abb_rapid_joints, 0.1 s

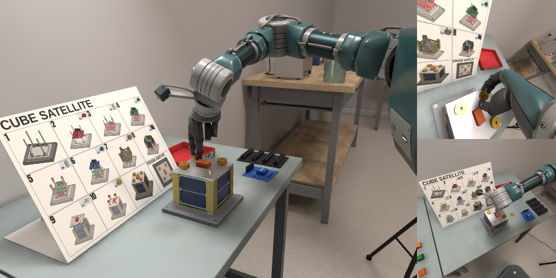R joints 101 34 -109 111 70 -103 139, 512 -133 125, 1 1 -100, 44 -90 -1, 22, tips 16 29 124, 23 65 125, 7 65 126, -10 42 56, -22 42 51. Torso joints 631. Base. Camera 269 620 420, 26 -91 -31, -96 -27 -1
MoveAbsJ [101.4,34.0,-108.8,111.1,70.2,-102.9,139.3], vmax, fine, tool0;
g_MoveTo 21.7;
Set_thumb [16.2,28.6,123.8];
Set_index [23.4,65.2,125.2];
Set_middle [6.6,65.4,125.6];
Set_ring [-9.7,41.7,56.3];
Set_little [-21.8,41.7,51.0];
Set_torso [630.5];
Set_base [0.0,0.0,0.0];

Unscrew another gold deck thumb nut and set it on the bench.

MoveAbsJ [104.1,29.7,-112.5,105.8,79.0,-104.0,149.2], vmax, fine, tool0;
g_MoveTo 19.3;
Set_thumb [15.3,26.6,123.8];
Set_index [23.4,61.2,125.2];
Set_middle [6.6,60.2,125.0];
Set_ring [-9.7,39.8,66.0];
Set_little [-20.9,38.9,59.7];
Set_torso [629.7];
Set_base [0.1,-0.1,0.0];
